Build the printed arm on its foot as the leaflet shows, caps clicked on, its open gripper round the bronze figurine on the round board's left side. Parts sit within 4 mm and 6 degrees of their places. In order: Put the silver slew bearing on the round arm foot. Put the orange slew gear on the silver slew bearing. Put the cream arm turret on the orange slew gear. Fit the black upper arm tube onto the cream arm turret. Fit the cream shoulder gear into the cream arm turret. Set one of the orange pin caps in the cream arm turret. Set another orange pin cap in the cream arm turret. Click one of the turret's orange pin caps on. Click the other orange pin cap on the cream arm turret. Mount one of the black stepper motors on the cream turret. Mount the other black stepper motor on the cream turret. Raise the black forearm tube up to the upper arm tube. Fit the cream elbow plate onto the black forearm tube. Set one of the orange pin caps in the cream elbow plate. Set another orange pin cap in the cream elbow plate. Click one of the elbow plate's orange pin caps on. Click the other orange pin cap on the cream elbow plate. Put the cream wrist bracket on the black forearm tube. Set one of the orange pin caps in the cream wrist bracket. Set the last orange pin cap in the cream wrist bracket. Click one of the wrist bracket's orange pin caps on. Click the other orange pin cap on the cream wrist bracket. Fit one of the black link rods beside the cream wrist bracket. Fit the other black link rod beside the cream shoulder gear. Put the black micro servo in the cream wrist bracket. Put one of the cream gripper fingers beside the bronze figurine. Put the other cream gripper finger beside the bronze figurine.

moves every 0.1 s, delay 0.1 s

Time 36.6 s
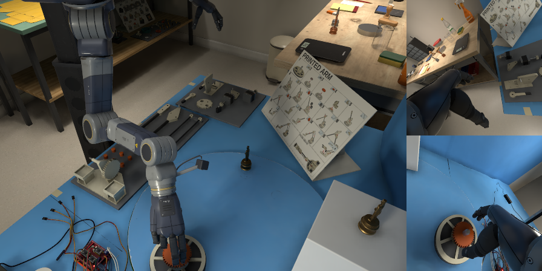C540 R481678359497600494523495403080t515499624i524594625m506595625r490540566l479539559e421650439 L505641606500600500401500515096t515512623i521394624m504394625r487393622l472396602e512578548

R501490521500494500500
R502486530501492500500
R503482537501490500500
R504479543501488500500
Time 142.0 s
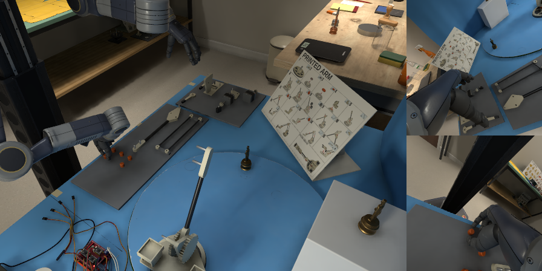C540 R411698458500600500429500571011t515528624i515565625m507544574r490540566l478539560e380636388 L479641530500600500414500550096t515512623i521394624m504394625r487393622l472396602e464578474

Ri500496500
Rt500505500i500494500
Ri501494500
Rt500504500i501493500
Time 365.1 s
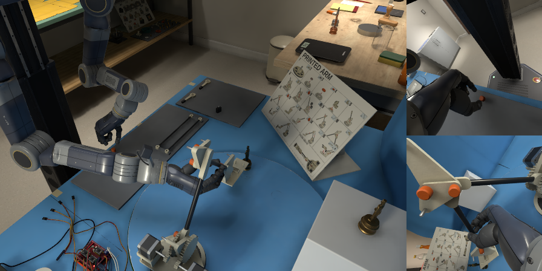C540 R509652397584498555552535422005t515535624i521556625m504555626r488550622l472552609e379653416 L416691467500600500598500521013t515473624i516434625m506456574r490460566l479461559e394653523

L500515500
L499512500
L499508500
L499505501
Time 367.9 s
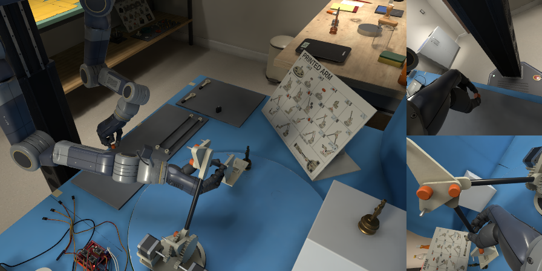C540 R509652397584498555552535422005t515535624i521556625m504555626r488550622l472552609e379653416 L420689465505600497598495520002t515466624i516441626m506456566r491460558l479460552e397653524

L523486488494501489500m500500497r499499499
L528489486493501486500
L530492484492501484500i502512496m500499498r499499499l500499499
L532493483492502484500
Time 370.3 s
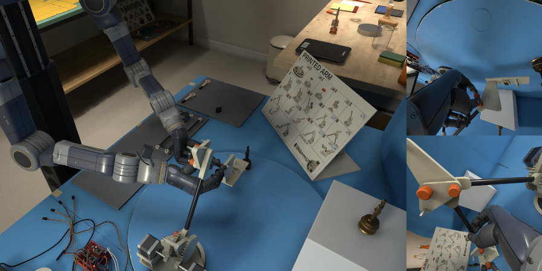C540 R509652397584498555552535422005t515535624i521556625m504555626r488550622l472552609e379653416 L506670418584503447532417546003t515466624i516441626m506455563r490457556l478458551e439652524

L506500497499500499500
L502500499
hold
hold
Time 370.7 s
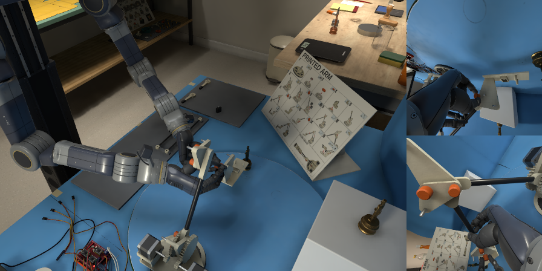C540 R509652397584498555552535422005t515535624i521556625m504555626r488550622l472552609e379653416 L507670417585502447531417546003t515466624i516441626m506455563r490457556l478458551e441651524

L505504505499500498500
L510508509498501497500
L508506506499501498500
L504502501
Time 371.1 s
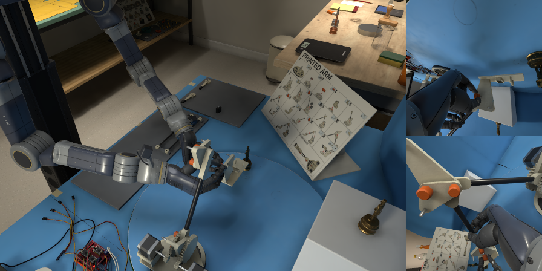C540 R509652397584498555552535422005t515535624i521556625m504555626r488550622l472552609e379653416 L511672419584499446529417547003t515466624i516441626m506455563r490457556l478458551e440651525

L501499498
L502499498
L504499498
L505499497
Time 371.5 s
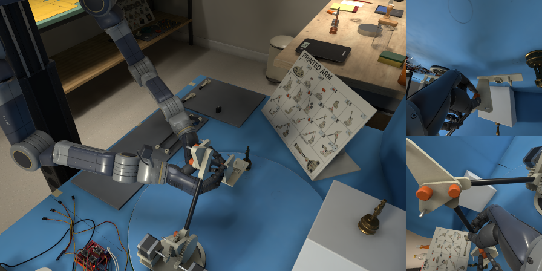C540 R509652397584498555552535422005t515535624i521556625m504556626r488550622l472552609e379653416 L512672418584499446529417547003t515466624i516441626m506455563r490457556l478458551e442650524

hold
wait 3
Lt501493498i501506498
Lt500499500i500501500
Lt500502500i500499500
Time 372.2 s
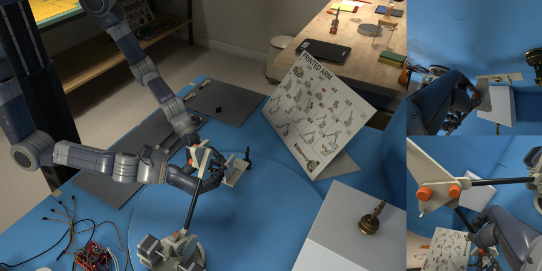C540 R509652397584498555552535422005t515535624i521556625m504556626r488550622l472552609e379653416 L513672417584499446529417547003t515466624i516440626m506455563r490457556l478458551e443650524

Lt500503500i500497500
Lt500504500i499496500
Lt500504500i499495500m500500502r500501502l500501501
Lm500502507r500503503l500502505
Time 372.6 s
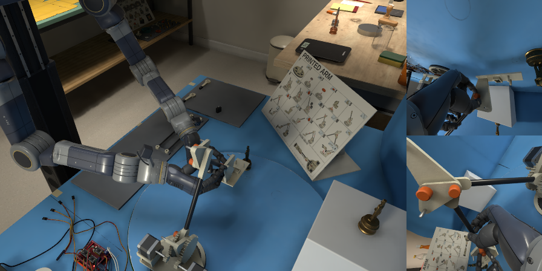C540 R509652397584498555552535422005t515535624i521556625m504556626r488550622l472552609e379653416 L513672417584499446529417547009t515470625i515437626m506455563r490457556l478458551e443650524

Lt500501500m500501504r500501505l500501504
Li500499499m500501507r500501503l501502504
Lm500500505r500500502l501501504
L498500501m500500505r500499504l501501504
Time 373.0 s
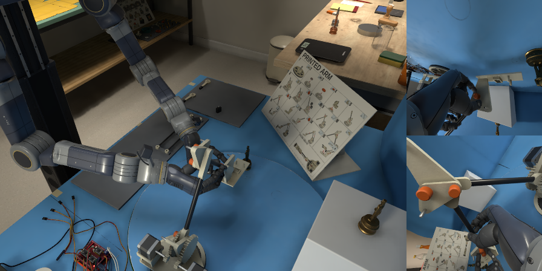C540 R509652397584498555552535422005t515535624i521556625m504555626r488550622l472552609e379653416 L513672417584499446529417547011t515471625i515434625m506457571r490459561l479461556e443650524

L496500503i500501500r500500504l500499503
L490500506m500500502l500500502
L483500510
L480500513r500501501
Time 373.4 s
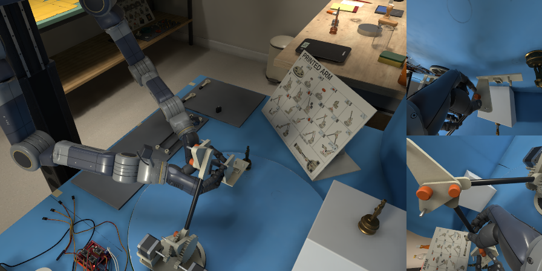C540 R509652397584498555552535422005t515535624i521556625m504555626r488550622l472552609e379653416 L510672419584499446529417547011t515471625i515435625m506457574r490459565l478461559e438652526

L481499512
L487499508r500500501
L494499504r500500501
L498500501
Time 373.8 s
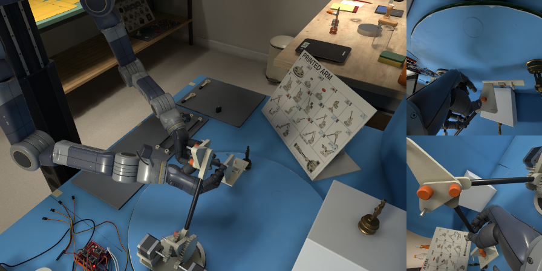C540 R509652397584498555552535422005t515535624i521556625m504555626r488550622l472552609e379653416 L503672423584499446529417547011t515471625i515435625m506457574r490460566l478461560e430654528

hold
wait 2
Lt500501500i500498501m500500501
Lt500510502i500488503m499499512
Lt500524502i502475502m498487534
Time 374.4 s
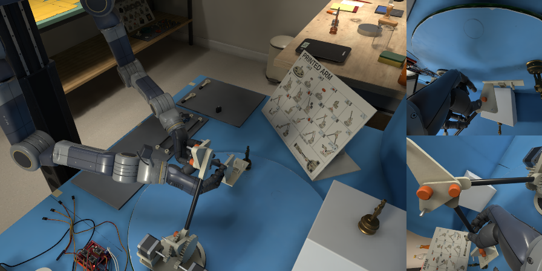C540 R509652397584498555552535422005t515535624i521556625m504555626r488550622l472552609e379653416 L504672423584499446529417547014t515473625i515431627m506457577r490460566l478461560e430654528

Lt500534499i505467499m497459547
Lt500531496i508474497m500446538
Lt500520496i507483496m502451517
Li504493498m503472503
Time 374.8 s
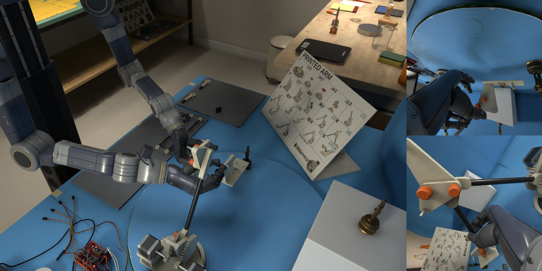C540 R509652397584498555552535422005t515535624i521556625m504555626r488550622l472552609e379653416 L504672423584499446529417547092t515509624i522398626m505406626r490460566l478461560e430654528

Lm501487500
Lm500495500
hold
hold
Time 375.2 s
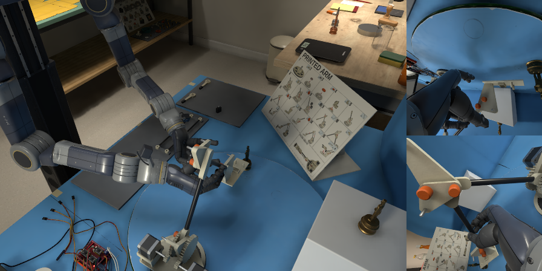C540 R509652397584498555552535422005t515535624i521556625m504555626r488550622l472552609e379653416 L504672423584499446529417547096t515512623i524394624m506394626r490460566l478461560e430654528

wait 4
Rt503514495i500492497m500495497 L498499504501500501500t500496502i500502501m500502500
Rt501506498i500496499m500498499 L496499508503501502500t500484502i500510501m500510500
Rt500499500i500501500m500501500 L494498513506502505500t500483502i500511501m500512500
Rt500498500i499502500m500502500r500502500l500502500 L492497518508503507500t500488500i500512500m500511499
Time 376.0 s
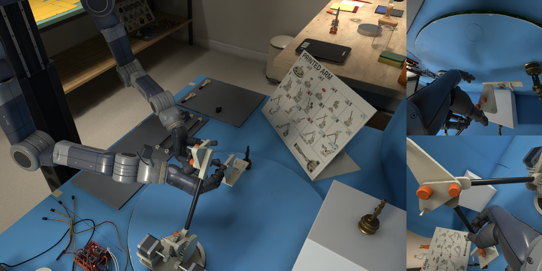C540 R509652397584498555552535422007t516534624i521557626m504556626r488550622l472552609e379653416 L502672426583505445533416542084t515501625i524403626m506402626r490460566l478461560e429654529

Rt500497500i500503500m500503500r500504500l500504500 L490497522510504509500i500511500m500511500
Rt500496500i500504500m500504500r500505500l500505500 L488498525513505511500t500500498i500512500m500512500
Rt500492500i500509500m500511500r500514500l499513500 L487497527514505512500t500499498i500512500m500512500
Rt500485500i500517500m500517500r500524500l500521500 L488497527513505512500t500491500i500511500m500512500e518494509
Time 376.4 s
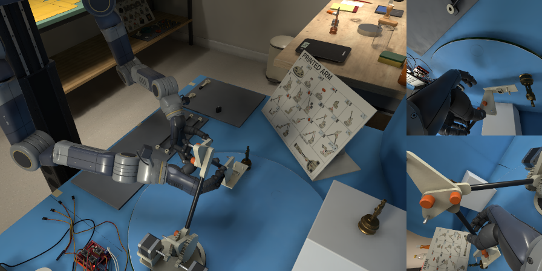C540 R509652397584497555552535422017t515530624i521562626m504561626r488556622l472558609e379653416 L497672437577528442549416524064t515496624i524417626m506416625r490460566l478461560e430653531

Rt500485500i500516500m500516500l499518501 L489497527513505511500t500488500i500512500m500512500
Rt500491500l500513500 L489497527514505511500t500489500i500512500m500512500
Rr500505500l500507500 L489498526514505512500t500490500i500513500m500512500
L489498526514505512500t500490500i500506500m500505500
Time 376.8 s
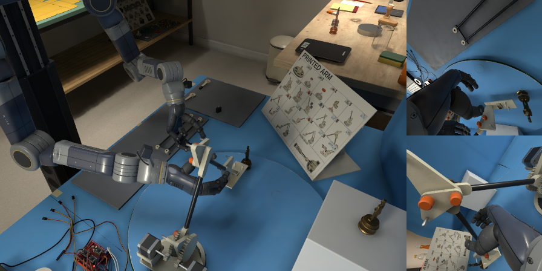C540 R509652397584497555552535422046t515516624i521577626m504577626r488577622l472578610e379653416 L492672448565551444564423503036t515483625i524432626m506431625r490460566l478461560e438650535

L489497526514504512500t500489500i500505500m500505500
L488497526514504512500t500495500m500501500
L489498526514505511500t501491498i499507498m500508498r500500499l501499499
L489498525513505511500t500497500i500501500m500502500r499500500l501500500
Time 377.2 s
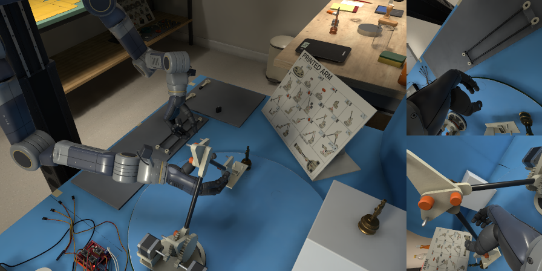C540 R509652397584497555552535422046t515516624i521578626m504577626r488578622l472580610e379653416 L487672460551572453575436484021t515473624i523438625m506436625r490460566l479461560e447647537

L489498524513505512500t501490498i500504499m500504499r500500499l500500499e524486507
L489499525514505512500t502479493i499509497m500508496r500500497l500500498e530480512
L489499526514505512500t499500500i500498500m500499500r501500500l500500501e529477513
L489499525514505512500r500500501l500500501e527476512
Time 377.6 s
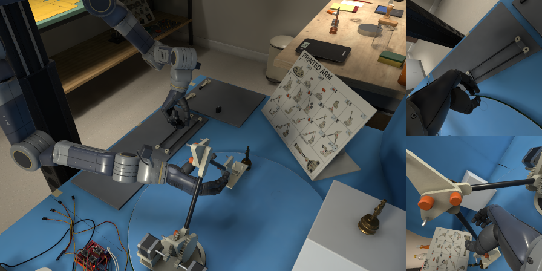C540 R509652397584498555552535422046t515516624i521578626m504577626r488578622l472580610e379653416 L481672472533588466583456466000t517458620i523445623m506443622r490460564l479461558e457639541

L490498525514505512500m500494503e525475510
L489499525514505511500e523475509
L489499524513505511500e521475508
L490499524513504511500e519477505
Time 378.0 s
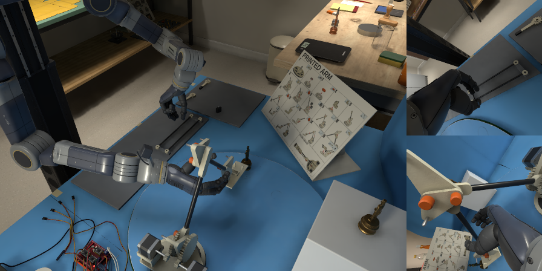C540 R509652397584497555552535422046t515516624i521578626m504577626r488578622l472580610e379653416 L476672483515597483585479453017t515469624i523437625m506437625r490460566l478461560e467628546

L491499521512504510500e516479503
L491500517510503509500e514481501
L493500512507502506500e511485501
L496499508504502504500e507490500
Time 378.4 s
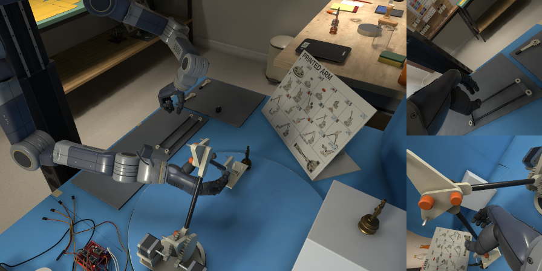C540 R509652397584498555552535422046t515516624i521578626m504577626r488578622l472580610e379653416 L473672492502600499584498446017t515469624i523437625m506437625r490460566l478461560e473620547

L498499504502501502500e504495499
hold
hold
hold
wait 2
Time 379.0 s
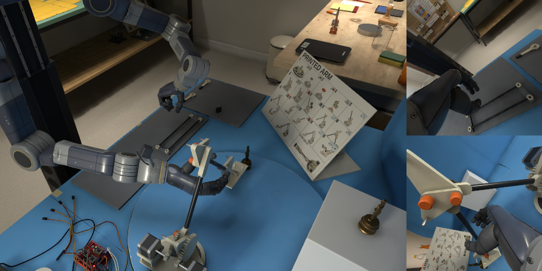C540 R509652397584498555552535422046t515516624i521578626m504577626r488578622l472580610e379653416 L472672493500600500584500446017t515469624i523437625m506437625r490460566l478461560e474619547

L498500499
hold
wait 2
R497501503499498499500
R495504506497496499500
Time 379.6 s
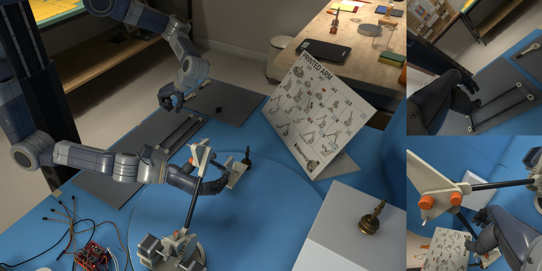C540 R509652398583497555553535422046t515516624i521578626m504577626r488578622l472580610e378653416 L472672493501600500584500446017t515469624i523437625m506437625r490460566l478461560e474619547

R495508509494494499500
R497510511492491498500
R501513512490489497500
R505514509489488497500
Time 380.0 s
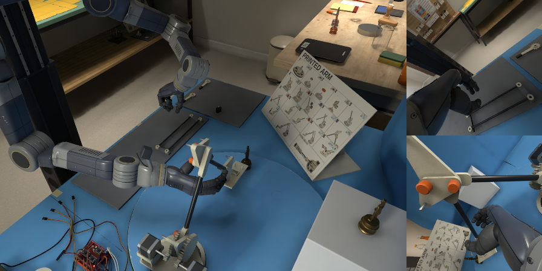C540 R508656402576502565562526426046t515516624i521578626m504577626r488578622l472580610e379653415 L472672493501600500584499446017t515469624i523437625m506437625r490460566l478461560e474619547

R507514509488487497500
R507514509488487497500
R507515510488487497500
R507514509488487497500
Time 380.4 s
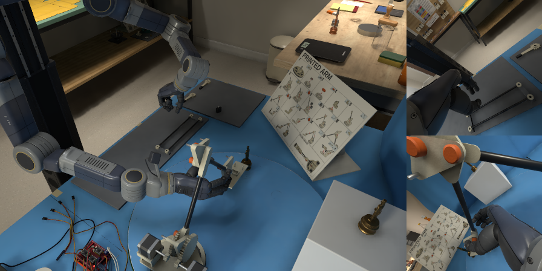C540 R511664407561512578578509438046t515516624i521578626m504577626r488578622l472580610e386650411 L472672493501600500584500446017t515469624i523437625m506437625r490460566l478461560e474619547

R505511508490490497500
R503507505493493498500
R501503503
R499500501499499500500
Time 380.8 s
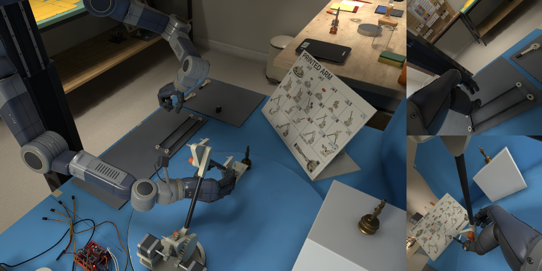C540 R513668410552519583585500447046t515516624i521578626m504577626r488578622l472580610e392647408 L472672493501600500584500446017t515469624i523437625m506437625r490460566l478461560e474619547

hold
hold
Rt500506500i500495500m500495500r500496500l500497500
Rt500513500i500487500m500488500r500488500l500489500
Rt500503500i500496500m500497500r500493500l500493500
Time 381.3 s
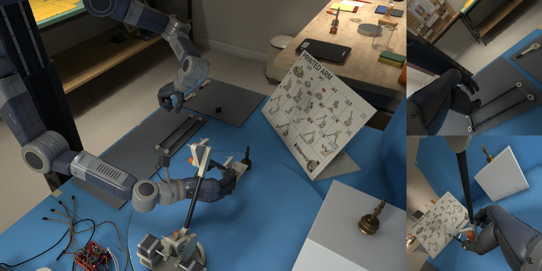C540 R513668410552520583585500447036t515521624i521573626m504573626r488573622l472576610e392647408 L472672493500600500584500446017t515469624i523437625m506437625r490460566l478461560e474619547

Rt500513498i500494499m500497499r500494500l500493500
Rt502527491i500488496m500495497r500497500
Rt504540483i499479493m500489496
Rt505539482i499477492m501488496
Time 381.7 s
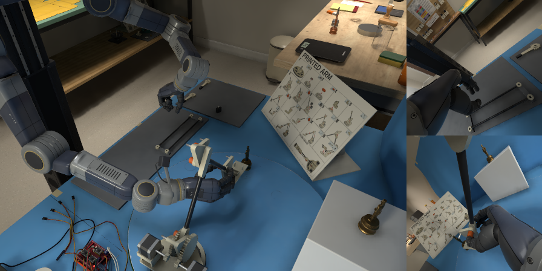C540 R513668410552520583585500447027t516528623i521570625m504571625r488567622l472569610e392647408 L472672493501600500584500446017t515469624i523437625m506437625r490460566l478461560e474619547

Rt504538482i499475491m501486495r500498500l500497500
Ri499474491m501485495
hold
hold
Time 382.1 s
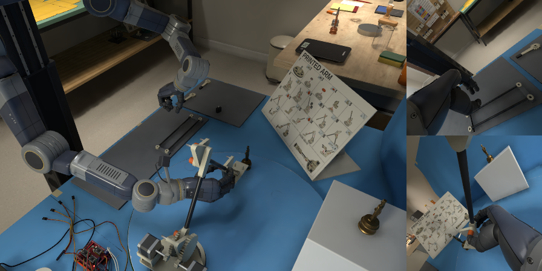C540 R513668410552520583585500447026t515529623i520570625m504571625r488565622l472567610e392647408 L472672493501600500584500446017t515469624i523437625m506437625r490460566l478461560e474619547

Rt504537483i500475491
Rt504536484m500486496
Rt504535484i499476492
hold
Rt504534485
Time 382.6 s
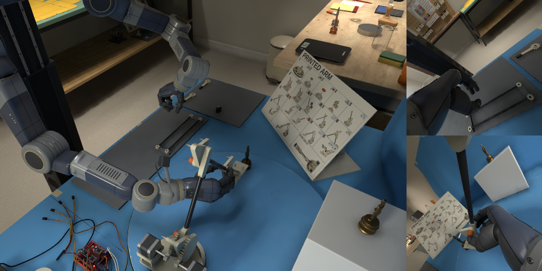C540 R513668410552520583585500447026t515529624i521570625m503571625r488565622l472567610e392647408 L472672493501600500584500446017t515469624i523437625m506437625r490460566l478461560e474619547

Rt504533486i500477493m501487496
hold
Rt503532486
Rt503532487i499478493
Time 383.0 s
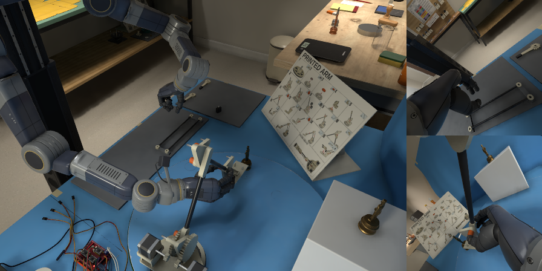C540 R513668410552520583585500447027t515529624i521570625m504571625r488565622l472567610e392647408 L472672493501600500584500446017t515469624i523437625m506437625r490460566l478461560e474619547

Rt503531487m501488496
hold
Rt503530488i500479493
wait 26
Rm500487495
hold
hold
Rt501516495i499489497m501494498
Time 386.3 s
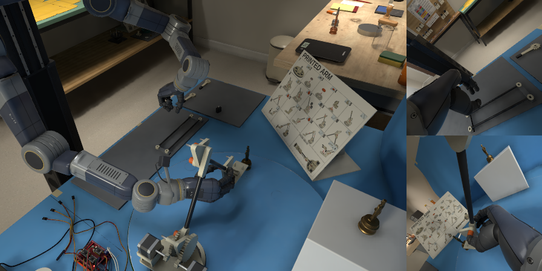C540 R513668410552520583585500447027t516528624i522570625m503570625r488565622l472567610e392647408 L472672493501600500584500446017t515469624i523437625m506437625r490460566l478461560e474619547

Rt500501500i500500501m501500500
Rt500499500i500502500m500502500r500502500l500502500
Rt500498500i500503500m500503500r500503500l500503500
Rt500497499i500503499m500504500r500505500l500505500
